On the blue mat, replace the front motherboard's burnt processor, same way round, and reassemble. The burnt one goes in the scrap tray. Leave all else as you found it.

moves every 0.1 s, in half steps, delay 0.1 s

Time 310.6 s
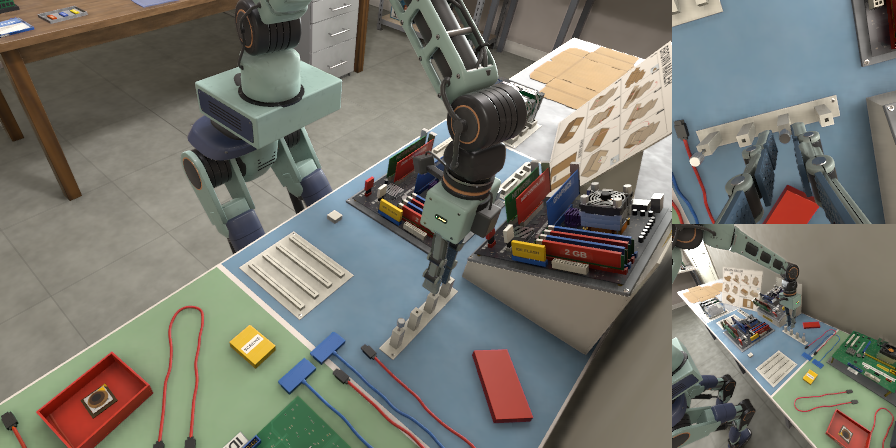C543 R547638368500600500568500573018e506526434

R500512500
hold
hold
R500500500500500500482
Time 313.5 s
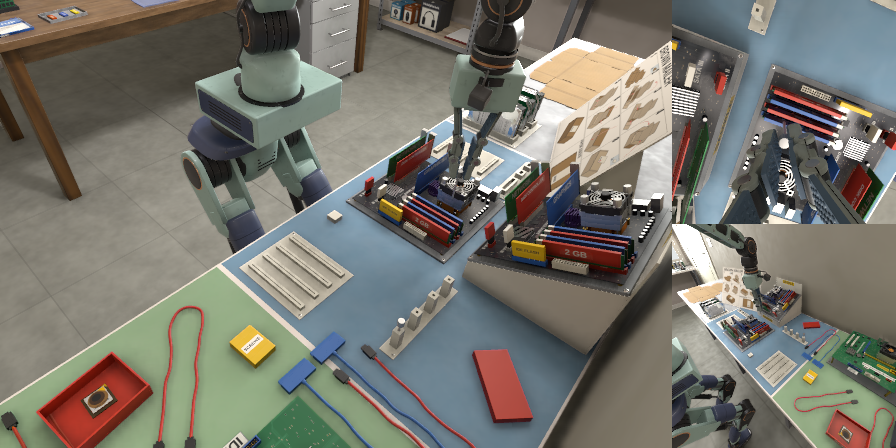C543 R561615414500600500400500502010e492507455

R525500582502396501500
R525502579500402500500
R522510577500414500500
R520518569502432501500
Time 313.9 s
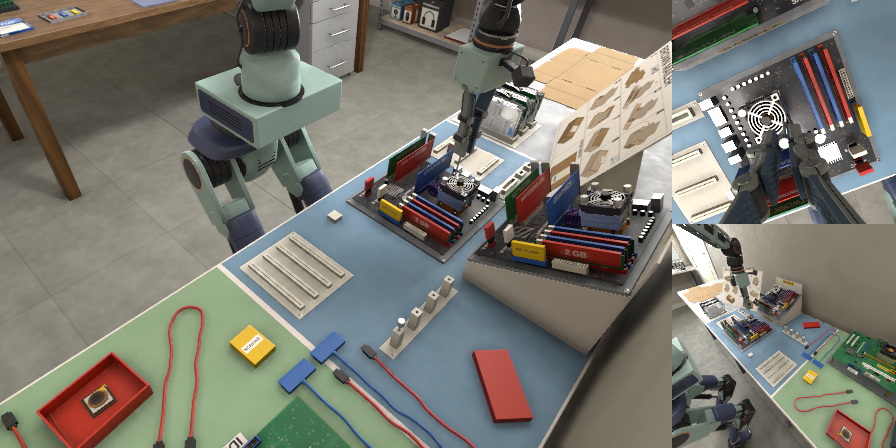C543 R566615432500600499427499431010e491505457

R514526544503458500500
R505528519501480498500
R501520506
R500506500500500500500
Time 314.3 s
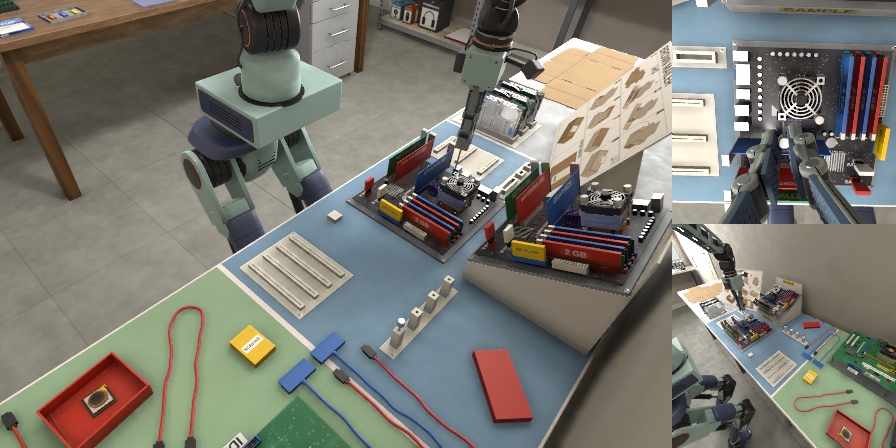C543 R569620442500600500456500410010e494506456

hold
hold
R503500500
R506500499
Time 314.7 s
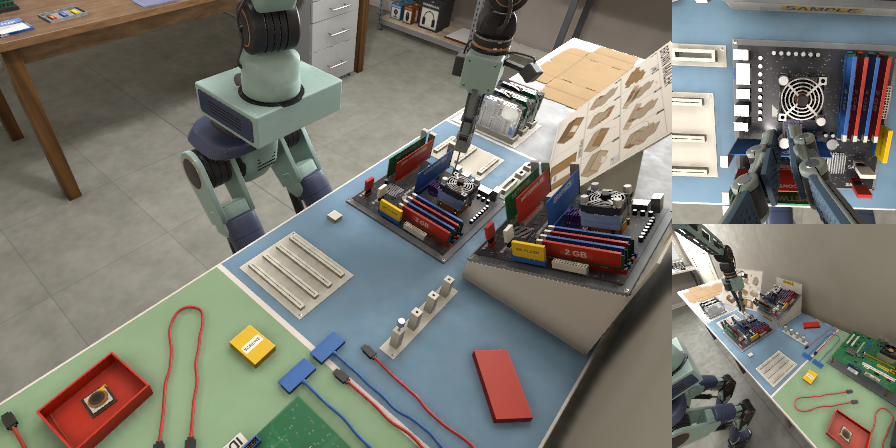C543 R569621442500600500456500410010e494507456

R504504498
R504506498
R503508500
R500510500
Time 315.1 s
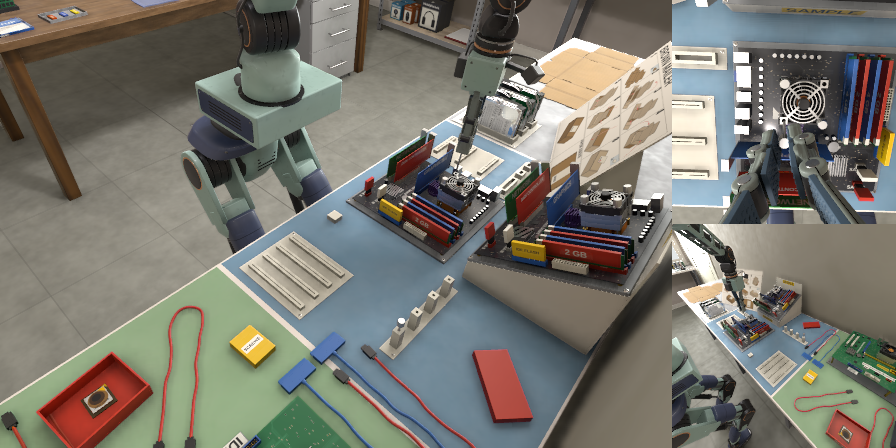C543 R570622442500600500456500410010e495507455

R500510500
R500510500
hold
hold
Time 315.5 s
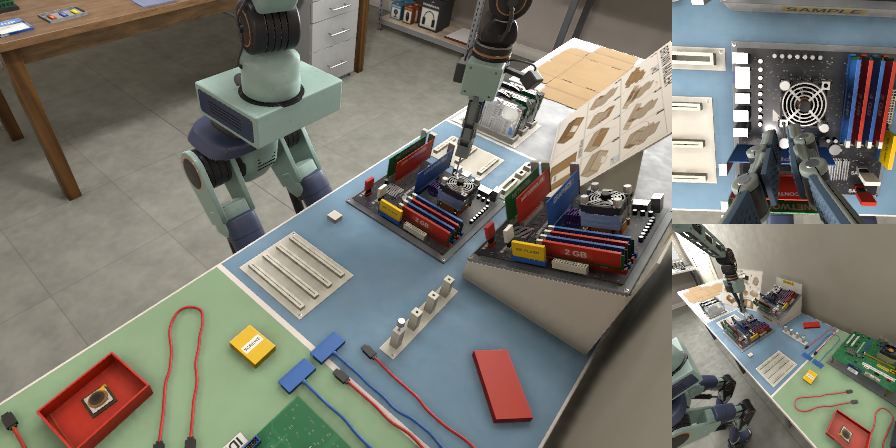C543 R570624442500600500456500410010e496508454

hold
R500508500
R500516500
R500520500
R500518500
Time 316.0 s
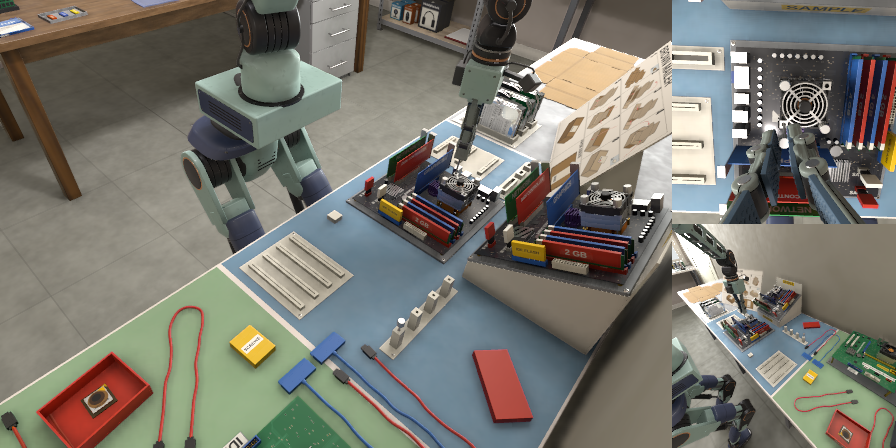C543 R570626442500600500456500410010e496508454

R500518500
R500520500
R500520500
R500518500
